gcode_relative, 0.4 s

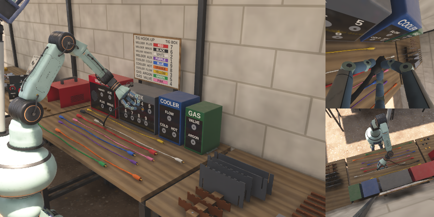R 559 -119 217, 37 -67 -64, -59 -70 40, 17, tips 0 -19 144, 10 6 142, -17 10 145. Base. Camera -529 -1393 782, 68 66 -33, 70 -71 1

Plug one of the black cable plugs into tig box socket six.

G91 G1 X-6.7 Y77.8 Z-30.2 A-4.3 B-3.5 C21.4 S2.6
M100 (thumb) 0.0 1.4 -0.3
M100 (index) 2.1 0.9 1.2
M100 (middle) 0.1 -0.8 -1.0
